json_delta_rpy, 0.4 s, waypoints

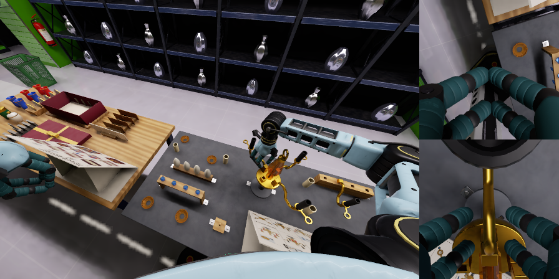R 426 -310 168, -11 -5 -99, 25 -97 2, 29, tips 18 -22 131, 19 23 131, -19 23 131, -19 -23 131. L 340 371 399, 0 0 -100, 67 -75 0, 0, tips 19 6 130, 19 -7 131, -19 -5 130, -19 9 130. Base. Head -10 50. Camera 128 -13 735, 63 -11 -77, -17 -98 0

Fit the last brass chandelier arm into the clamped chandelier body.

{"right": {"position": {"x": 9.4, "y": -18.6, "z": 63.3}, "rotation": {"roll": 0.0, "pitch": 0.0, "yaw": -12.8}, "grip": 0.27, "thumb": {"thumb_x": 0.0, "thumb_y": -0.7, "thumb_z": 0.3}, "index": {"index_x": 0.0, "index_y": 0.3, "index_z": 0.0}, "middle": {"middle_x": 0.0, "middle_y": 0.1, "middle_z": 0.4}, "ring": {"ring_x": 0.0, "ring_y": -0.6, "ring_z": 0.4}}, "left": {"position": {"x": 0.4, "y": 0.0, "z": -0.2}, "rotation": {"roll": 0.1, "pitch": 0.0, "yaw": 0.0}, "thumb": {"thumb_x": 0.0, "thumb_y": -1.6, "thumb_z": -0.6}, "index": {"index_x": 0.0, "index_y": 3.2, "index_z": -1.9}, "middle": {"middle_x": 0.0, "middle_y": 3.7, "middle_z": -1.9}, "ring": {"ring_x": 0.0, "ring_y": -3.6, "ring_z": -1.4}}, "base": {"forward": -0.2, "left": 0.0, "turn_left": 0.0}}
